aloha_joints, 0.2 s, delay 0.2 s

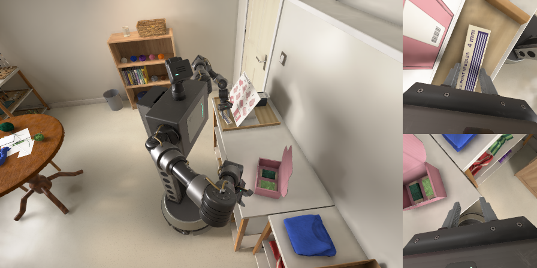R joints 103 33 -124 134 -58 -36 5, 466 -213 163, 43 10 -90, 0 -99 -11, 44. L joints 98 120 -138 119 -45 -10 -146, 148 532 27, 18 -18 -97, -73 -68 0, 43. Torso joints 776. Base. Camera 476 -693 1127, -29 63 -72, 93 37 -5
[1.704, 2.086, -2.401, 2.078, -0.791, -0.175, -2.544, 0.39, 1.793, 0.572, -2.168, 2.330, -1.020, -0.622, 0.084, 0.40, 0.776, 0.000, 0.000, 0.000]

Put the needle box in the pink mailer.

[1.612, 1.961, -2.180, 2.249, -0.993, -0.105, -2.219, 0.28, 1.793, 0.572, -2.166, 2.325, -1.019, -0.618, 0.079, 0.40, 0.776, 0.000, 0.000, 0.000]
